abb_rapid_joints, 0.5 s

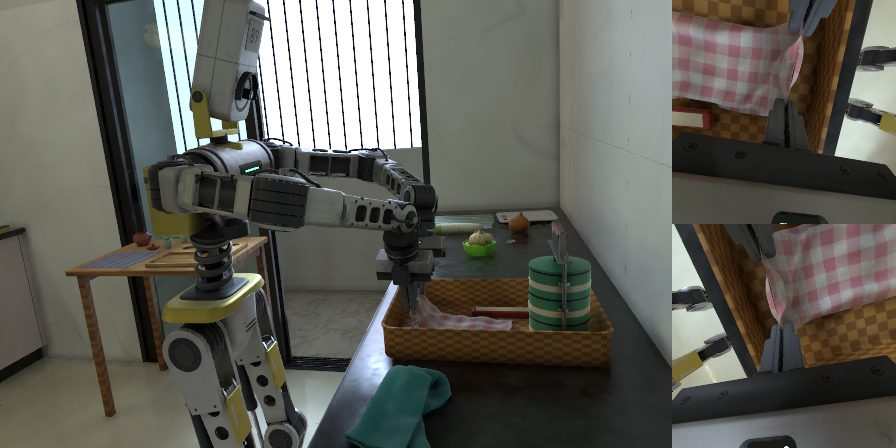R joints 87 30 -105 93 93 -60 -22, 465 -61 87, 3 27 -96, 99 -12 0, 2. L joints 81 24 -96 84 92 -67 -38, 473 31 86, -3 -27 -96, -99 11 0, 3. Torso joints 483. Base. Camera 622 -1100 495, -27 94 -21, 96 26 -9
T_ROB_R: MoveAbsJ [87.0,30.3,-104.5,92.9,92.5,-59.5,-22.1], vmax, fine, tool0;
T_ROB_R: g_MoveTo 2.1;
T_ROB_L: MoveAbsJ [80.8,24.1,-95.7,84.2,92.5,-67.0,-38.3], vmax, fine, tool0;
T_ROB_L: g_MoveTo 2.5;
Set_torso [482.7];
Set_base [0.0,0.0,0.0];

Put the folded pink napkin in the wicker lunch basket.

T_ROB_R: MoveAbsJ [86.7,22.2,-99.3,70.4,101.6,-67.0,-41.1], vmax, fine, tool0;
T_ROB_R: g_MoveTo 0.1;
T_ROB_L: MoveAbsJ [83.2,15.9,-93.2,63.2,98.5,-71.8,-48.7], vmax, fine, tool0;
T_ROB_L: g_MoveTo 1.3;
Set_torso [484.6];
Set_base [0.1,0.0,0.0];
